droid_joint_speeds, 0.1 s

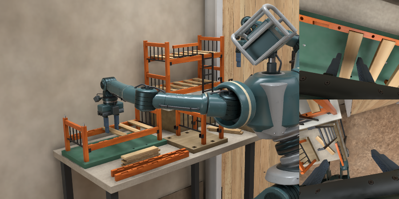R joints 143 53 -109 94 -56 112 -137, 389 -288 1104, -1 0 -100, 0 -100 0, 110. L joints 100 52 -98 60 -84 93 8, 552 442 871, 0 0 -100, 1 -100 0, 40. Torso joints 258. Base. Camera -917 1322 1406, 78 -58 -23, -61 -79 -4

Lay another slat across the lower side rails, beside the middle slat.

[0.00, 0.00, 0.00, 0.00, 0.00, 0.00, 0.00, 0.00, 0.21, -0.02, 0.06, -0.06, 0.00, 0.26, -0.03, 0.64, 0.000, 0.000, 0.000, 0.00]
